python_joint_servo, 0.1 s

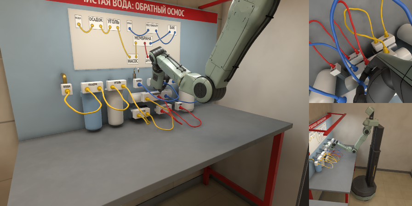R joints 13 20 98 -28 -82 -106, 645 -292 238, 23 -94 -23, 39 31 -87, 2, tips 22 40 128, 24 69 131, 8 54 76, -14 52 67. Torso joints 733. Base. Camera -41 609 396, 64 -73 -24, -76 -65 -1
arm.servo_j([0.228, 0.351, 1.713, -0.482, -1.434, -1.858])
arm.gripper.move(0.002)
arm.move_thumb(0.022, 0.040, 0.128)
arm.move_index(0.024, 0.069, 0.131)
arm.move_middle(0.008, 0.054, 0.076)
arm.move_ring(-0.014, 0.052, 0.067)
torso.move(0.733)
base.move(0.000, 0.000, 0.000)

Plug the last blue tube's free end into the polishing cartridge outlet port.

arm.servo_j([0.229, 0.360, 1.699, -0.480, -1.430, -1.858])
arm.gripper.move(0.000)
arm.move_thumb(0.022, 0.045, 0.126)
arm.move_index(0.025, 0.062, 0.127)
